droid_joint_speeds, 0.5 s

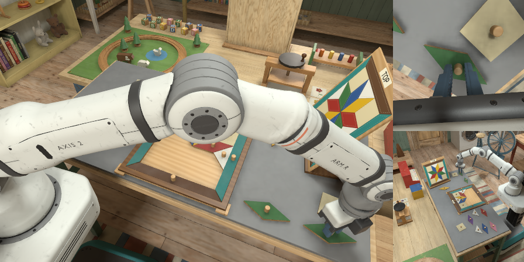R joints 72 66 59 0 55 -110, 274 -671 39, 0 0 -100, 61 -79 0, 18. Torso joints 542. Camera -98 -437 680, 66 21 -72, 30 -95 1

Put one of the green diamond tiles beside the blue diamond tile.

[0.00, 0.01, -0.01, 0.00, 0.00, 0.00, 0.89, 0.000]
